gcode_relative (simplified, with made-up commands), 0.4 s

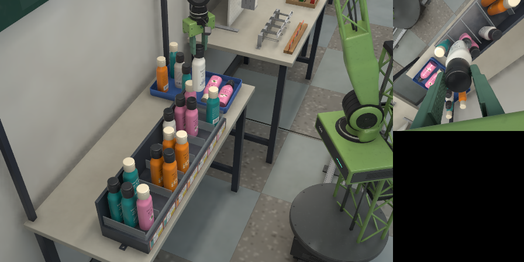R 707 -140 463, 0 -1 -100, 90 44 0, 39. Base. Camera 960 1293 1374, -13 -73 -67, -99 17 0

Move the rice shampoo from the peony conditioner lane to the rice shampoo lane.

G91 G1 X24.5 Y70.7 Z-31.1 A0.4 B0.0 C-0.5 S30.4
